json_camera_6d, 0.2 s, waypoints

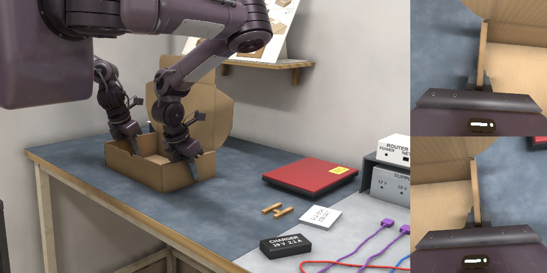R -35 106 1167, 29 81 51, 69 20 -70, 10. L -228 52 1362, 27 82 50, 69 20 -70, 9. Base. Camera 1239, 2 -96 -26
{"right": {"position": [-0.035, 0.106, 1.167], "rotation": [0.665, -0.555, 0.500, 0.688, 0.196, -0.698], "gripper": 0.010}, "left": {"position": [-0.228, 0.052, 1.362], "rotation": [0.672, -0.533, 0.514, 0.690, 0.200, -0.696], "gripper": 0.009}, "base": [0.000, 0.000, 0.000]}

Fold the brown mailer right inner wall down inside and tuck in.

{"right": {"position": [-0.035, 0.117, 1.170], "rotation": [0.663, -0.562, 0.495, 0.688, 0.199, -0.698], "gripper": 0.008}, "left": {"position": [-0.228, 0.052, 1.363], "rotation": [0.669, -0.543, 0.508, 0.691, 0.201, -0.695], "gripper": 0.004}, "base": [0.000, 0.000, 0.000]}
